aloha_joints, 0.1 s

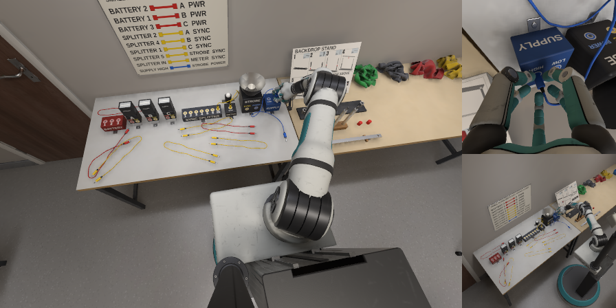R joints 28 79 55 55 39 -100, 783 -245 860, 52 30 -80, 70 39 60, 32, tips 0 -24 147, 23 -7 146, 14 20 146, -14 19 147, -23 -8 147. Torso joints 816. Base. Camera 5 174 1741, 44 -7 -90, -17 -99 0
[0.497, 1.371, 0.965, 0.961, 0.676, -1.746, 0.20, 0.000, -0.024, 0.147, 0.023, -0.007, 0.146, 0.014, 0.020, 0.146, -0.014, 0.019, 0.147, -0.023, -0.008, 0.147, 0.816, 0.000, 0.000, 0.000]

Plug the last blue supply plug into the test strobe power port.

[0.496, 1.366, 0.969, 0.960, 0.677, -1.744, 0.20, 0.000, -0.023, 0.146, 0.023, -0.007, 0.146, 0.014, 0.020, 0.146, -0.014, 0.019, 0.147, -0.023, -0.008, 0.147, 0.816, 0.000, 0.000, 0.000]
